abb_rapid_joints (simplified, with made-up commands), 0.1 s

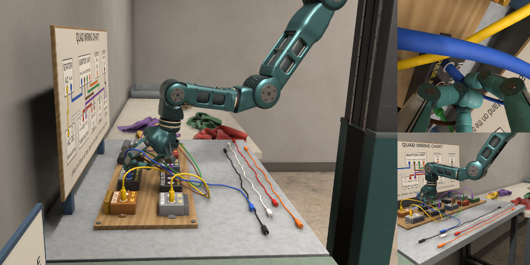R joints -16 28 70 -3 -92 21, 639 115 956, 73 -7 -68, 68 -7 73, 5, tips 0 15 130, 9 5 150, -7 4 149. Torso joints 811. Base. Camera 551 1150 1310, -10 -97 -24, -100 9 3
MoveAbsJ [-16.1,28.3,70.2,-2.5,-92.1,21.5], v10, fine, tool0;
g_MoveTo 5.5;
Set_thumb [0.0,14.5,130.4];
Set_index [8.6,5.0,150.1];
Set_middle [-7.5,4.3,149.4];
Set_torso [810.9];
Set_base [0.0,0.0,0.0];

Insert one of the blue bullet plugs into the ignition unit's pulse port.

MoveAbsJ [-16.1,28.3,70.3,-2.5,-92.1,21.5], v10, fine, tool0;
g_MoveTo 17.3;
Set_thumb [0.0,14.8,130.0];
Set_index [18.6,11.0,149.1];
Set_middle [-17.5,10.3,148.4];
